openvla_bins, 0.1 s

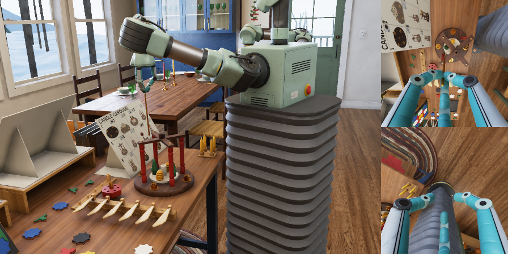R 303 -251 1822, 3 95 30, 96 6 -29, 44, tips 0 -30 146, 26 15 147, -26 15 147. L -180 -151 1369, 4 94 33, 97 -11 21, 0, tips 0 6 146, 9 -5 146, -7 -3 146. Base. Camera 672, -3 -95 -30

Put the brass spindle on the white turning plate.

128 128 128 128 128 128 79 128 128 128 128 128 128 128 128 128 137 123 126 128 131 128 0 128 128 128 128 128 128 128 128 128 128 128 128
